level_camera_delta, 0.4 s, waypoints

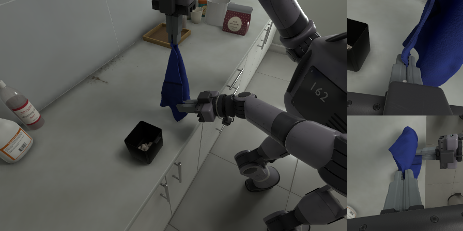R -8 267 510, -2 100 0, 90 2 -44, 4. L 9 486 461, -84 38 38, 40 -2 92, 5. Camera 599, -3 76 65, 100 4 0

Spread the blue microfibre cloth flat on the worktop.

R500500500500500500496 L500500500500500500495
